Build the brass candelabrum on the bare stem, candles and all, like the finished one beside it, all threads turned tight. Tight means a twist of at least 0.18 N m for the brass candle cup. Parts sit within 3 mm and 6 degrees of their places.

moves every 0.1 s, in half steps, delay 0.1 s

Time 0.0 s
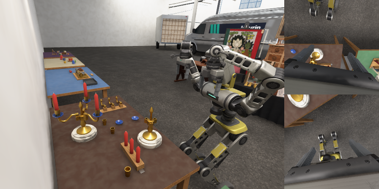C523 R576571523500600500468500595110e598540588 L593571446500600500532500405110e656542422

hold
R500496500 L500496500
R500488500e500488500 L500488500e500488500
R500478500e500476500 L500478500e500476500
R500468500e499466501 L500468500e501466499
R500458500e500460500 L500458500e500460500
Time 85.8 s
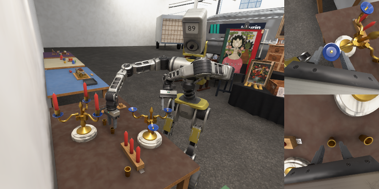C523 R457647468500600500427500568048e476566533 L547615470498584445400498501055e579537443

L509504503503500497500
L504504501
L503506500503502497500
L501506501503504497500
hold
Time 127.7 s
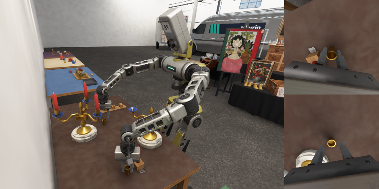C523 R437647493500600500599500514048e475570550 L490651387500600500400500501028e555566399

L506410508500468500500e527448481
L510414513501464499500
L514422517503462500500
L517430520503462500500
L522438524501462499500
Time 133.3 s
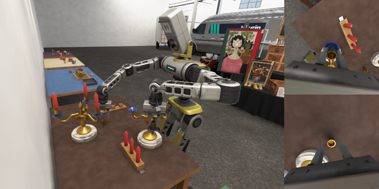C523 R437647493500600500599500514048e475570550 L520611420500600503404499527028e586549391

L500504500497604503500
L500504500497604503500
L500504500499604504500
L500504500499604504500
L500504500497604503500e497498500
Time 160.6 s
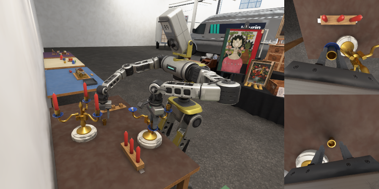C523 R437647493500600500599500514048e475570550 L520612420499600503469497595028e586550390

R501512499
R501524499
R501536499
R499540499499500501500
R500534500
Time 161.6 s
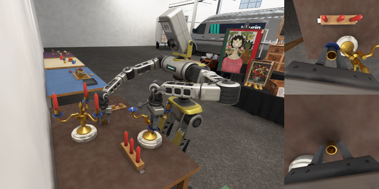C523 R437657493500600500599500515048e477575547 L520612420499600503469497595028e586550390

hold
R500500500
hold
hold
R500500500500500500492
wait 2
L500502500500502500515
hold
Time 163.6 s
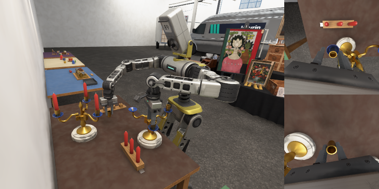C523 R450634487500600499586501552029e473562554 L515603415500600503470497595040e584548391

R570426468499432499500 L444560446e456510505
R570426468499432499500 L453566451497500500500
R570426468499434499500 L467572465
R569426467499436499500 L481566482
R570424468499438499500 L493548493499500501500
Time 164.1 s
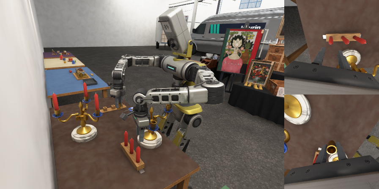C523 R468613479501600498539501592029e473551551 L502620402501600501470499595040e572552392

R568430471500446500500 L499528499
R566442472500456500500
R556468474499466499500
R542498480499476499500 L500500500
R525520488499486499500
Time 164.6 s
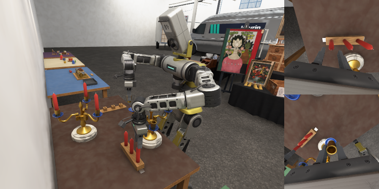C523 R486597470502600499493502600029e476544543 L501627401500600501470500596040e571554393

R511532494500492500500
R501528499
hold
hold
hold
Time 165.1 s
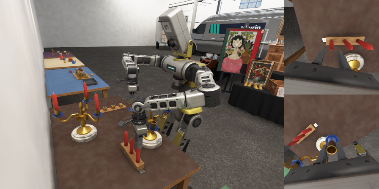C523 R489603469503600499485502599029e476547541 L501627401500600501470500595040e571554393

L500514500
L500532500
L500546500499500501500
L501552499
L500552500e484514504
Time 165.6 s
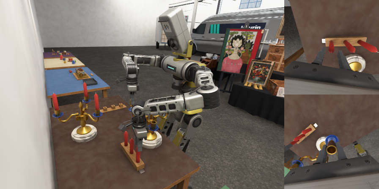C523 R489603469503600499485502599029e476547541 L501634401500600500470500595040e570558393

L500550500
L500540500
L501530499
L500514500
hold
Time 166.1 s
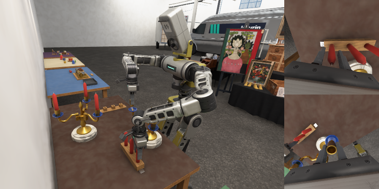C523 R489603469503600499485502599029e476547541 L502645401500600500470500595040e567561394

hold
L500500500500500500477
hold
hold
hold
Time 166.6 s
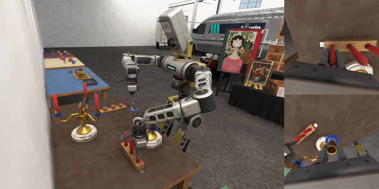C523 R489603469503600499485502599029e476547541 L501645401500600500470500595020e567561394

L500500500500500500496
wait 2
R500502500
R503506500
R503510500
R503512500
R503510500
R504510501
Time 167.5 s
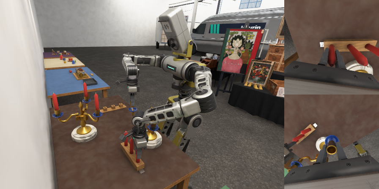C523 R490606469503600499486502599029e476548541 L501645401500600500470500595020e567561394

R504510501
R503512500
R503512500
R501510499
R500510500
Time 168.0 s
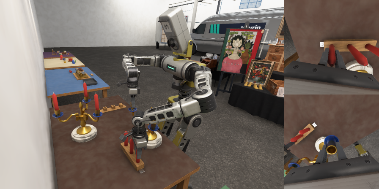C523 R491609469503600499485502599029e476549541 L501645401500600500470500595020e567561394

R500510500
R500510500
R500510500
hold
hold
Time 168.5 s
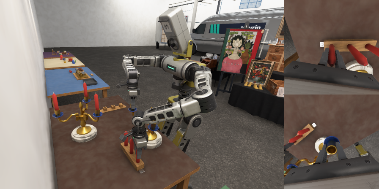C523 R490611469503600498486502599029e476551541 L501645401500600500470500595020e567561394

R500500500
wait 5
R500500500501544499500
R500500500503588500500
R500500500504604499500
R500500500504606499500
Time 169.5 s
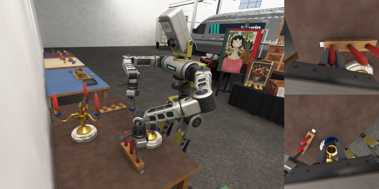C523 R490611469503600499536500593029e476550540 L501645401500600500470500595020e567561394

R500500500503608500500
R500500500503606500500
R500500500503606497500
R500500500503608497500
R501500501504608499500
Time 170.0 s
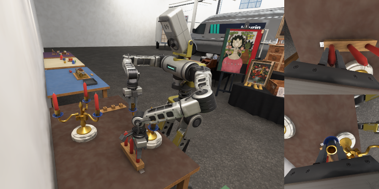C523 R490611469503600498598498521029e476549541 L501645401500600500470500595020e567561394

R501500501504606499500
R503500500503606497500
R501500499503606497500e501490499
R501500499503606497500
R503500500503606497500
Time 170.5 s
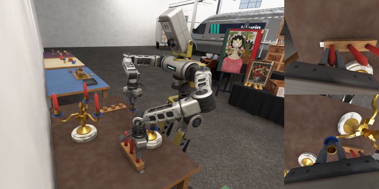C523 R490611469502600498571497430029e476547540 L501645401500600500470500595020e567561394

R503500500503606497500
R503500500503608497500
R503500500503608497500
R503500500503606497500
R501500499503606497500
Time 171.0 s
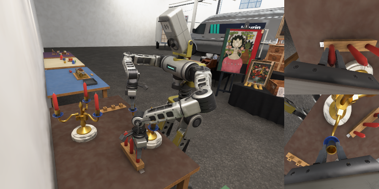C523 R490611469502600499490499401029e477546540 L501645401500600500470500595020e567561394

R501500499503606497500
R501500499503606497500
R503500500503600497500
R503500500501564499500e501488501
hold
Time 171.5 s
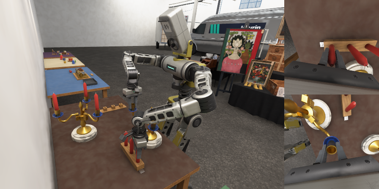C523 R490611469503600499413502451029e477543540 L501645401500600500470500595020e567561394

hold
hold
R501500499499500499515
hold
R500502500500500500500
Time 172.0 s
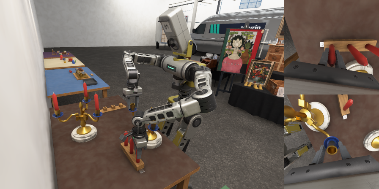C523 R491611469503600498412502453044e477543540 L502645401499600500470500595020e567561394

hold
R500500500500476500500
R500500500499432501500
R499500499496400501500
R500500500496390501500
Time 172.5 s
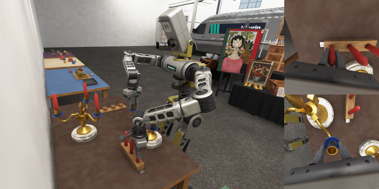C523 R491611469503600498440500420044e477544540 L502645401500600500470500595020e567561394

R499500501497388503500
R500500500497388503500
R500500500499390501500
R500500500499390501500
R500500500496388501500
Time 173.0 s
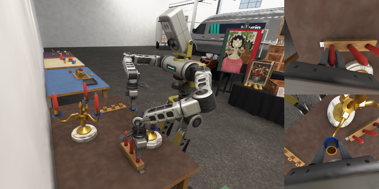C523 R491611469503600499537498407044e477547540 L501645401500600500470500595020e567561394

R500500500496388501500
R500500500496388501500
R500500500496388501500
R500500500499390501500
R500500500499390501500
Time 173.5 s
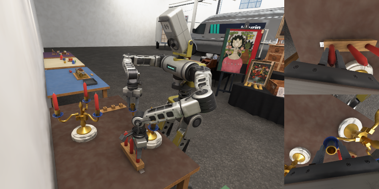C523 R490611469503600499599497485044e476549540 L501645401500600500470500595020e567561394

R501500499496388501500
R500500500496388501500
R500500500496390501500
R500500500496390501500
R500500500497388503500
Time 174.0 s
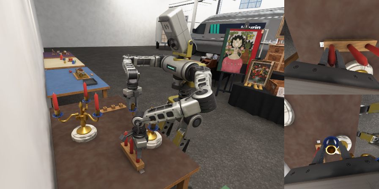C523 R491611469503600498563500577044e476551541 L501645401500600500470500595020e567561394

R500500500499388501500
R500500500499390501500
R500500500496390501500
R500500500496388501500
R500500500497388503500
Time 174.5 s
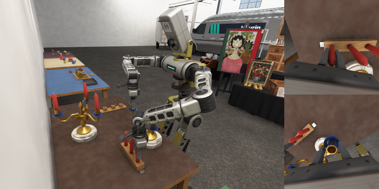C523 R491611469503600498466503594044e476552541 L501645401500600500470500595020e567561394

R500500500497390503500
R500500500497390500500
R500500500497388500500
R500500500497388503500
R500500500497414503500
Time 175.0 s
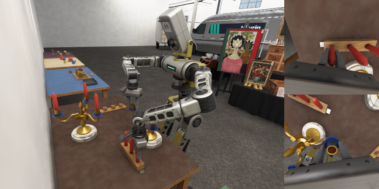C523 R491611469503600498402503518044e476553541 L501645401500600500470500595020e567561394

R500500500500458500500
hold
hold
R500500500500500500479
hold
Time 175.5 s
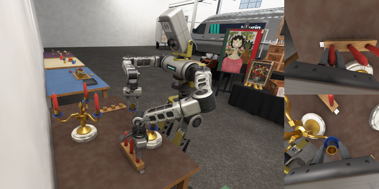C523 R491611469503600499400503500032e476553540 L501645401500600500470500595020e567561394

hold
hold
R503500500500526500500
R503500500501570499492e500494500
R501500499501600499500
